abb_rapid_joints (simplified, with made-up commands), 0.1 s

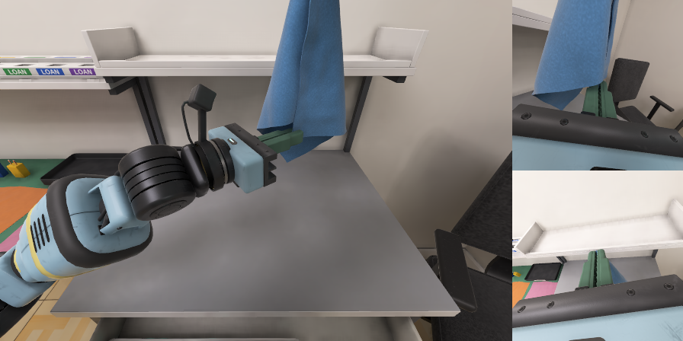R joints 156 22 -61 91 60 -94 54, 575 -78 646, 91 16 -38, 17 -99 0, 2. L joints 97 26 -53 119 36 -37 34, 550 -60 385, 53 -85 3, -85 -53 1, 2. Torso joints 265. Base. Head 0 36. Camera 244 0 540, 81 0 -59, 0 -100 0
T_ROB_R: MoveAbsJ [156.3,21.9,-61.3,91.1,60.4,-93.8,53.7], v10, fine, tool0;
T_ROB_R: g_MoveTo 1.9;
T_ROB_L: MoveAbsJ [96.8,25.6,-53.3,118.8,35.5,-36.8,33.9], v10, fine, tool0;
T_ROB_L: g_MoveTo 1.9;
Set_torso [264.7];
Set_base [0.0,0.0,0.0];
Set_head [-0.1,35.9];

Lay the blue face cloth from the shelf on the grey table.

T_ROB_R: g_MoveTo 0.0;
T_ROB_L: g_MoveTo 0.0;
Set_head [-0.1,36.1];
